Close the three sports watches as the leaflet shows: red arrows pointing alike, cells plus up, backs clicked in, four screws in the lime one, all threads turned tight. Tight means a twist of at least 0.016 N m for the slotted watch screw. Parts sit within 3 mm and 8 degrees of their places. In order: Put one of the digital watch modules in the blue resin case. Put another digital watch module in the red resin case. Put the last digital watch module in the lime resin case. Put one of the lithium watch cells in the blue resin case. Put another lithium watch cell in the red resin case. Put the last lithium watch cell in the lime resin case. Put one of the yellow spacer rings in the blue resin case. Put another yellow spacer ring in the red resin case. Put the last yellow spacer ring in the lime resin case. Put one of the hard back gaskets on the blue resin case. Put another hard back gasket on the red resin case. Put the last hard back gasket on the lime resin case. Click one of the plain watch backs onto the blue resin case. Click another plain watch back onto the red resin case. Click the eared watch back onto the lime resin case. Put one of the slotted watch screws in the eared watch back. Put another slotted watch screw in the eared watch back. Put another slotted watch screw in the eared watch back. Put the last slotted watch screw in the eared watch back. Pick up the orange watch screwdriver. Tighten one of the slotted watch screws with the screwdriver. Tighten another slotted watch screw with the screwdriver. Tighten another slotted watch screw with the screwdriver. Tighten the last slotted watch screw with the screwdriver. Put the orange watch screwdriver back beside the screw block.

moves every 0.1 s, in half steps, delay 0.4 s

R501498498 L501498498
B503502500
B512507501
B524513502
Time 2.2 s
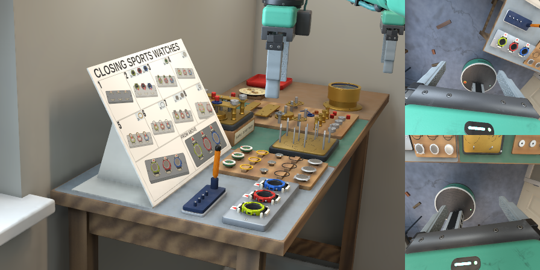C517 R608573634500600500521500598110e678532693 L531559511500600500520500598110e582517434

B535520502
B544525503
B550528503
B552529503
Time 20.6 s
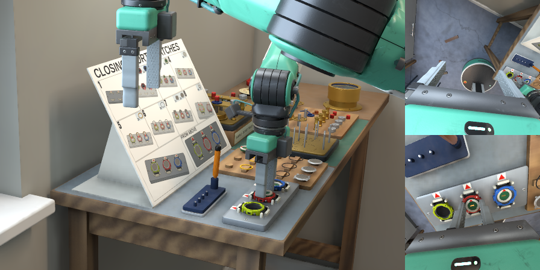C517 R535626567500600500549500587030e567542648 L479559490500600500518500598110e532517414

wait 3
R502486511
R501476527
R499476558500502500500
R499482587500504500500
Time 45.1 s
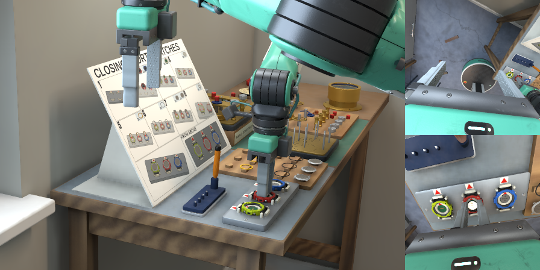C517 R535626567500600500539500592019e567543649 L480559490500600500518500598110e532517414

hold
hold
R502498501
R502494504500500500473
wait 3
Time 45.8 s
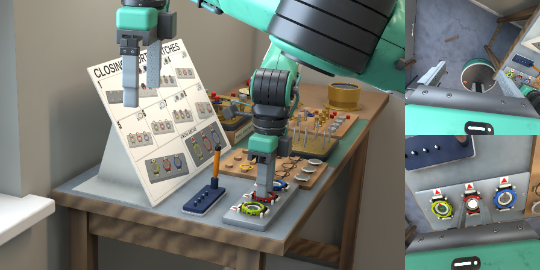C517 R535626567500600500539500592027e567543649 L479559490500600500518500598110e532517414

hold
R503506499
R503512499
R501508498
R501502498
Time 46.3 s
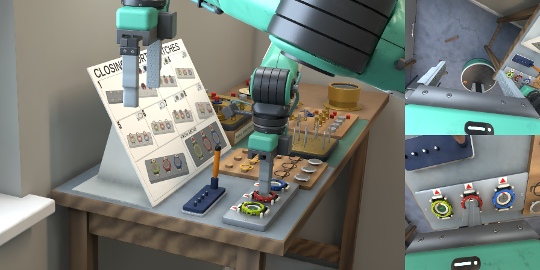C517 R535626567500600500539500592000e567543649 L479559490500600500518500598110e532517414

R501504498
hold
R503506499
Re496498495
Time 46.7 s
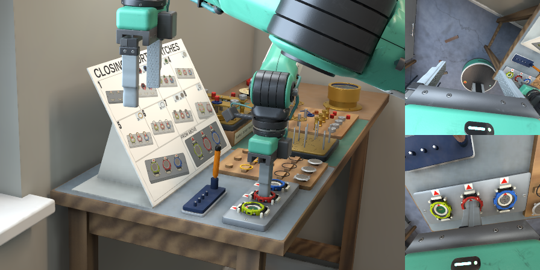C517 R535628567500600500539500592000e567544649 L480559490500600500518500598110e532517414

hold
hold
R503498499
R502492501
R503480509
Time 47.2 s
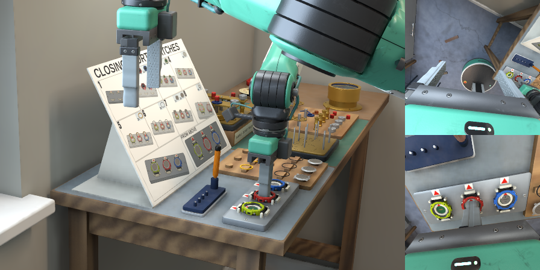C517 R535628567500600500539500592000e567543648 L480559490500600500518500598110e532517414

R507472522500502500500
R515474549
R521482575500504500527
R523490593
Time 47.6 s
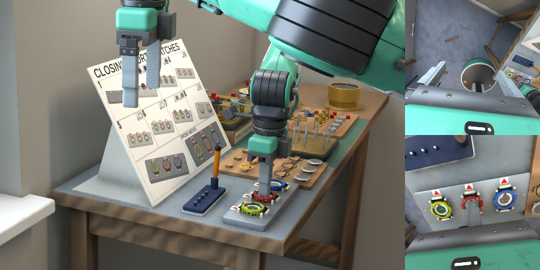C517 R535625568500600500539500592000e568542649 L479559490500600500518500598110e532517414

R525496602500504500500e589502561
R525498602e594502557
R526498600502504501500e594508550
R526500600502504501500e594514543
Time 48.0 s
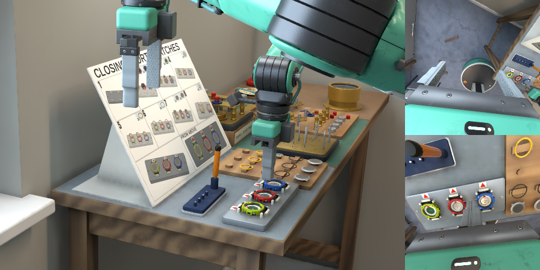C517 R539622585500600500542500591027e581541661 L480559490500600500518500598110e532517414

R523498601500504500500e593514534
R523498601501504498500e591516530
R526498597503504499500e588516524
R524504589502504501500e576514516
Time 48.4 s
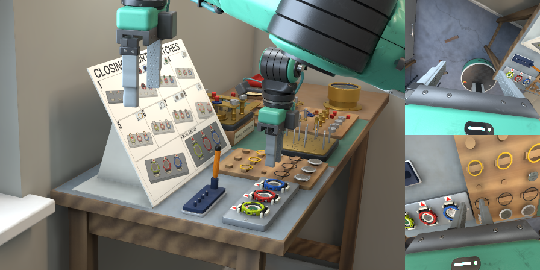C517 R544622604499600500544500590027e602542672 L480559490500600500518500598110e532517414

R520510574
R512514550501502498500
R506520526
R502512508
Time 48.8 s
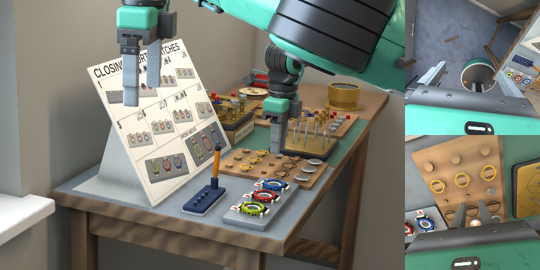C517 R549623626500600500546500589027e622546678 L480559490500600500518500598110e532518414

hold
R502498497
hold
hold
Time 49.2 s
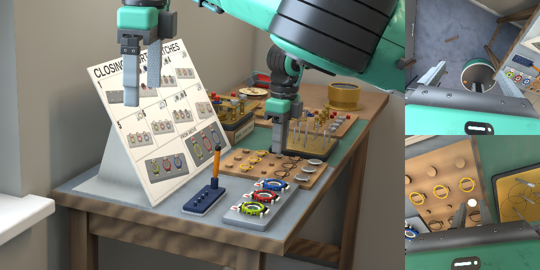C517 R550626633500600500547500588027e627548679 L479559490500600500518500598110e532517415

R501498498
hold
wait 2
R501504496
R501510496
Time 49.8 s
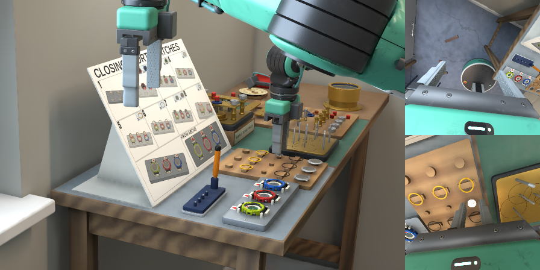C517 R550626633500600500547500588027e627548679 L480559490500600500518500598110e532517415

R501510498
R503508499
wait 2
R501498498501500503490
hold
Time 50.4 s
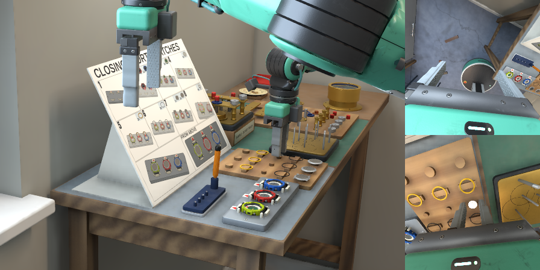C517 R550628633500600500547500588027e626549679 L479559490500600500518500598110e532517415

R501498498500500500500
hold
hold
hold
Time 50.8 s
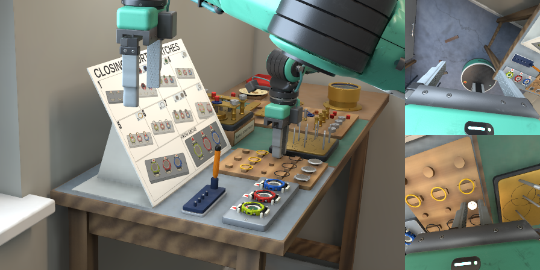C517 R550629633499600500547500588019e627549679 L480559490500600500518500598110e532517414

R500482490
R496466478
R489464449
R479474420e429476488
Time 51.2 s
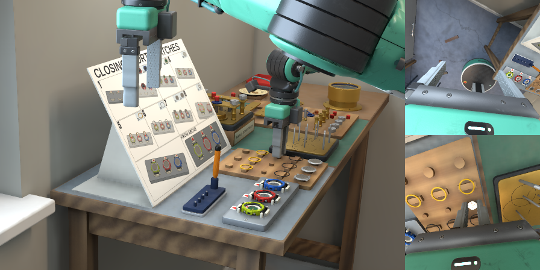C517 R550629633500600500547500588019e627549679 L480559490500600500518500598110e532517414

R474484400e404472478
R471492393
R472498392
R474498393
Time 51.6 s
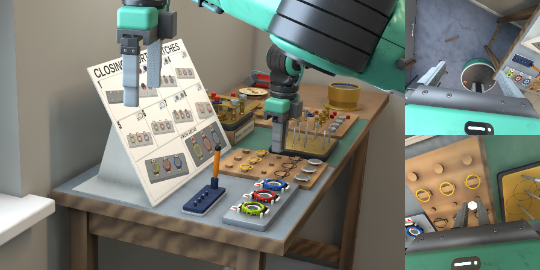C517 R548623625500600500547500588019e619546677 L480559490500600500518500598110e532517414

R474498393e392488448
R474498393e394486439
R471498393e400490437
R473500394e405500430
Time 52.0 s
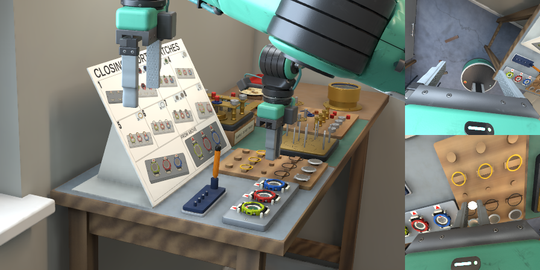C517 R542622602500600501547499588019e596542670 L479559490500600500518500598110e532517415

R473498394e409500424
R473498397e418500422
R476500404e428504424
R480504416e441510433
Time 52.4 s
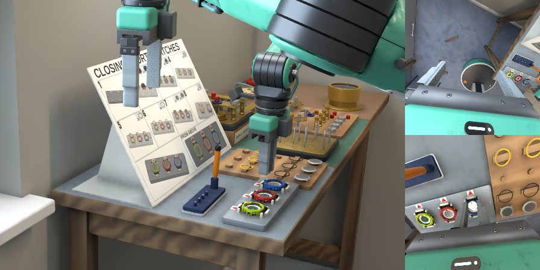C517 R536622579500600501547499588019e574540655 L479559490500600500518500598110e532517414

R486508439e459510450
R492510463e475510469
R497506483e489506485
hold
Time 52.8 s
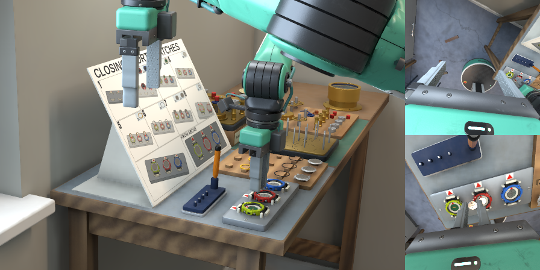C517 R530622558500600501547499588019e559540639 L479559490500600500518500598110e532517414

R502498501
hold
hold
hold
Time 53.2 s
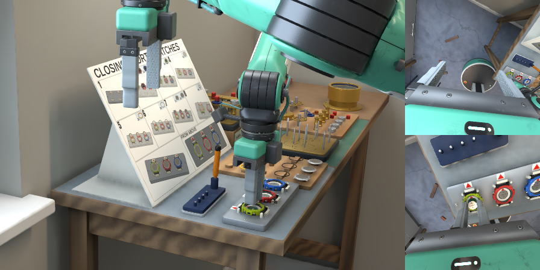C517 R528624550500600501547499588019e555541634 L479559490500600500518500598110e532517414

hold
R502500504
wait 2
R503498499
hold
R503502499
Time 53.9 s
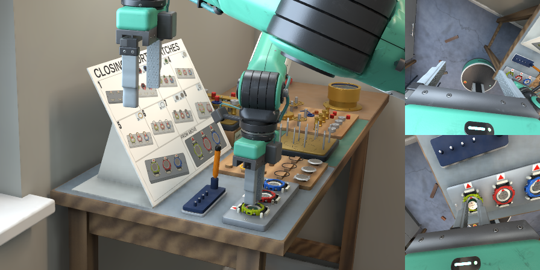C517 R528624551500600501547500588019e556541634 L479559490500600500518500598110e532517414

R503508499
R503512499
R500510500
hold
R503500499
hold
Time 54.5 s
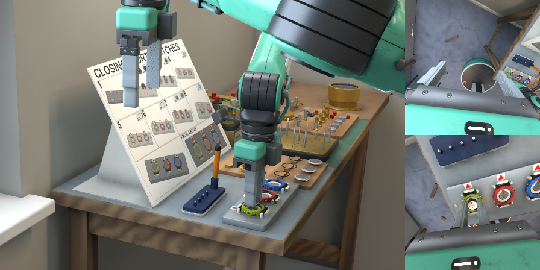C517 R528626551500600501547500588019e555542634 L479559490500600500518500598110e532517414

hold
hold
R502500501500500500508
hold
hold
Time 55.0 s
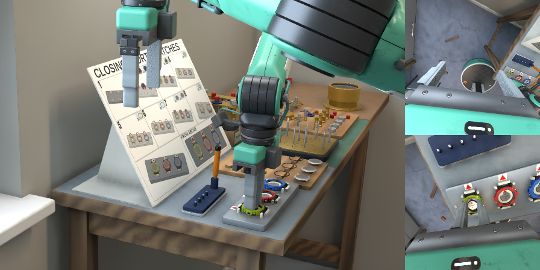C517 R528626551500600501547500588019e555542634 L479559490500600500518500598110e532517414

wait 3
R502496501
R503494502500500500473
hold
R502496501
hold
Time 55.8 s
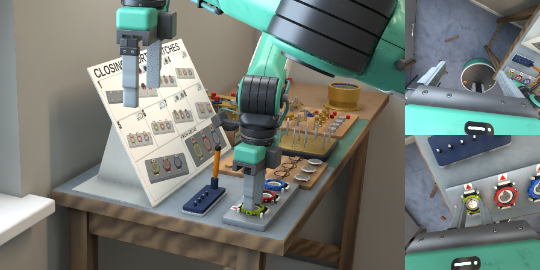C517 R528626551500600500547500588027e555542634 L479559490500600500518500598110e532517414

hold
R503506499
R502512501
R501510503
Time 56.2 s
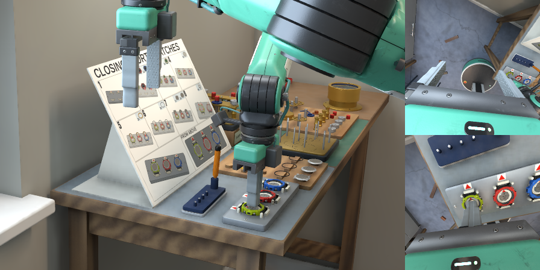C517 R528626551500600500547500588000e555542634 L479559490500600500518500598110e532517414

R502504504
hold
R502504501
hold
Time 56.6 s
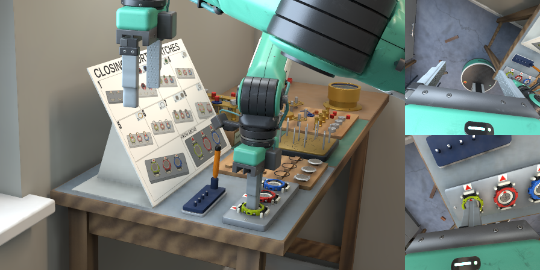C517 R528627551500600500547500588000e555543634 L479559490500600500518500598110e532517414

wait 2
R503498499
R502490501
R502478508
R503470524500502500500
R504474554
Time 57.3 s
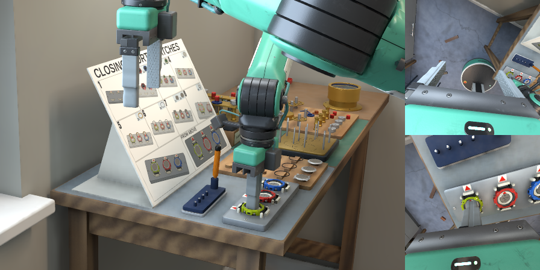C517 R528627551500600501547500588000e555543634 L479559490500600500518500598110e532517414

R504482583499504502533
R505492603500506500500e566492574
R505496610500504500500
R503498609500504500500
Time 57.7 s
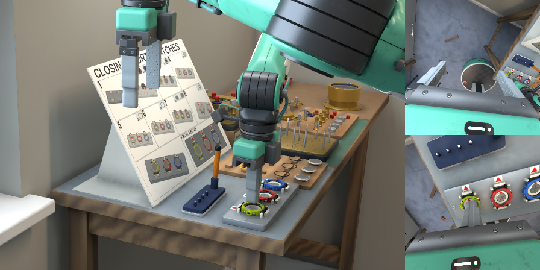C517 R528623557500600501548500588000e559541640 L479559489500600500518500598110e532517414

R504500607500504500500
R504500607502504501500
R504498607503506499500e569502545
R504502597e562502537
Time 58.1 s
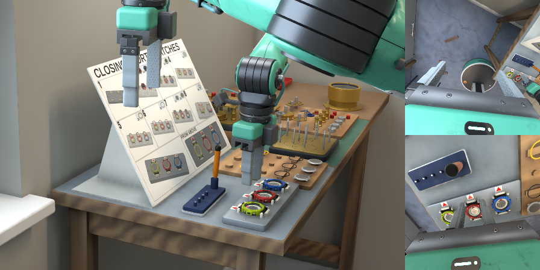C517 R529622580500600500551500586033e575540656 L480559490500600500518500598110e532517414

R502508582500504500500e548506525
R503518556e529510515
R502520528e512516508
R500514510e501512503
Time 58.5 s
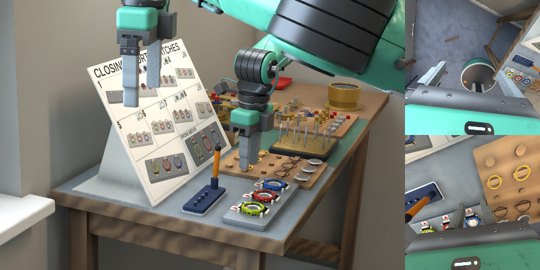C517 R529622600500600500554500584033e591542667 L480559490500600500518500598110e532517414

R502504501e493502495
hold
hold
hold
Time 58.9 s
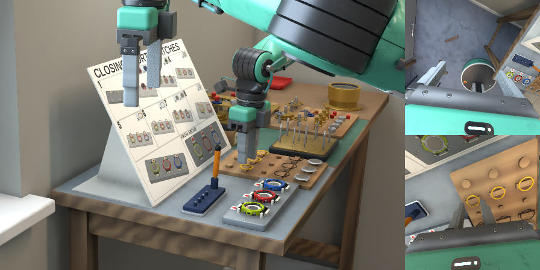C517 R529626611500600500555500584033e595544670 L479559490500600500518500598110e532517414

hold
hold
R502498497
hold
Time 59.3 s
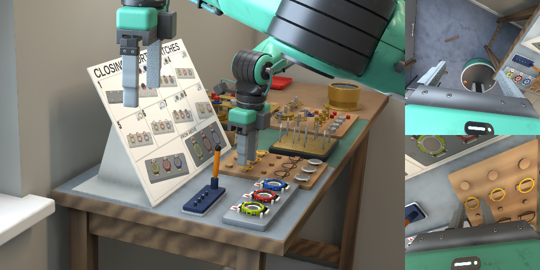C517 R529626611500600500555500584033e595543669 L480559490500600500518500598110e533518415

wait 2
R501506498
R500514500
R500514500
R500508500
hold
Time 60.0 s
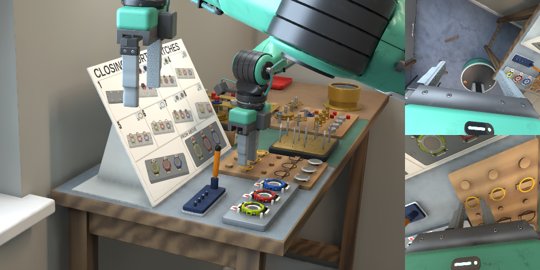C517 R529627610500600500555500584033e595544669 L480559490500600500518500598110e533518415

R503500499
R503500499500500500494
hold
hold
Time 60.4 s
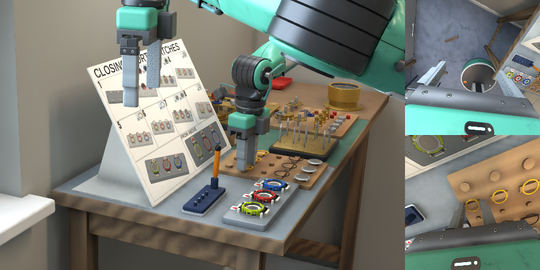C517 R529629610500600500555500584033e595545669 L480559490500600500518500598110e532518415

hold
R503500499500500500497
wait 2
R502484497
R505470489
R516464465
R529470440
